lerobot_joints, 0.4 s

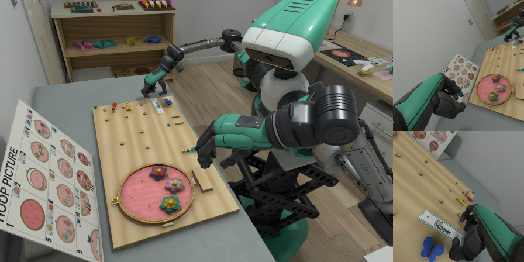R joints 95 92 -80 122 77 -55 23, 499 -341 867, 1 0 -100, 98 19 1, 25, tips 16 19 107, 17 75 108, 6 44 74, -10 41 66, -21 39 60. L joints 88 89 -25 99 118 -88 -15, 440 382 1157, 20 -16 -97, -77 59 -26, 12, tips 15 -33 125, 21 -60 125, 4 -60 126, -12 -61 122, -28 -63 109. Torso joints 150. Base. Camera 583 724 1504, -21 -76 -61, -97 22 6
{"right_j1.pos": 95.2, "right_j2.pos": 92.5, "right_j3.pos": -79.8, "right_j4.pos": 122.2, "right_j5.pos": 77.1, "right_j6.pos": -55.3, "right_j7.pos": 23.0, "right_grip.pos": 26, "right_thumb_x.pos": 16.4, "right_thumb_y.pos": 19.4, "right_thumb_z.pos": 106.7, "right_index_x.pos": 16.8, "right_index_y.pos": 74.6, "right_index_z.pos": 107.8, "right_middle_x.pos": 6.5, "right_middle_y.pos": 43.6, "right_middle_z.pos": 74.3, "right_ring_x.pos": -9.6, "right_ring_y.pos": 40.6, "right_ring_z.pos": 66.0, "right_little_x.pos": -21.0, "right_little_y.pos": 38.9, "right_little_z.pos": 59.8, "left_j1.pos": 87.5, "left_j2.pos": 88.5, "left_j3.pos": -25.4, "left_j4.pos": 98.9, "left_j5.pos": 117.6, "left_j6.pos": -87.6, "left_j7.pos": -15.5, "left_grip.pos": 12, "left_thumb_x.pos": 14.7, "left_thumb_y.pos": -33.3, "left_thumb_z.pos": 124.7, "left_index_x.pos": 21.0, "left_index_y.pos": -60.1, "left_index_z.pos": 125.3, "left_middle_x.pos": 4.1, "left_middle_y.pos": -60.3, "left_middle_z.pos": 125.6, "left_ring_x.pos": -12.5, "left_ring_y.pos": -61.1, "left_ring_z.pos": 121.8, "left_little_x.pos": -27.5, "left_little_y.pos": -63.0, "left_little_z.pos": 109.3, "t1.pos": 149.6, "forward.pos": 0.0, "left.pos": 0.0, "turn_left.pos": 0.0}

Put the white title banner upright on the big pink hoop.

{"right_j1.pos": 93.0, "right_j2.pos": 92.4, "right_j3.pos": -81.3, "right_j4.pos": 122.1, "right_j5.pos": 74.6, "right_j6.pos": -52.2, "right_j7.pos": 24.0, "right_grip.pos": 26, "right_thumb_x.pos": 16.4, "right_thumb_y.pos": 19.4, "right_thumb_z.pos": 106.7, "right_index_x.pos": 16.6, "right_index_y.pos": 74.2, "right_index_z.pos": 107.9, "right_middle_x.pos": 5.7, "right_middle_y.pos": 43.5, "right_middle_z.pos": 73.8, "right_ring_x.pos": -9.7, "right_ring_y.pos": 40.6, "right_ring_z.pos": 65.3, "right_little_x.pos": -20.8, "right_little_y.pos": 38.9, "right_little_z.pos": 59.8, "left_j1.pos": 87.5, "left_j2.pos": 88.5, "left_j3.pos": -25.4, "left_j4.pos": 98.9, "left_j5.pos": 117.6, "left_j6.pos": -87.6, "left_j7.pos": -15.4, "left_grip.pos": 13, "left_thumb_x.pos": 14.6, "left_thumb_y.pos": -32.9, "left_thumb_z.pos": 124.6, "left_index_x.pos": 21.0, "left_index_y.pos": -60.1, "left_index_z.pos": 125.6, "left_middle_x.pos": 4.1, "left_middle_y.pos": -60.5, "left_middle_z.pos": 125.7, "left_ring_x.pos": -12.5, "left_ring_y.pos": -60.8, "left_ring_z.pos": 121.8, "left_little_x.pos": -27.3, "left_little_y.pos": -63.4, "left_little_z.pos": 109.3, "t1.pos": 149.6, "forward.pos": -0.1, "left.pos": -0.1, "turn_left.pos": 0.0}
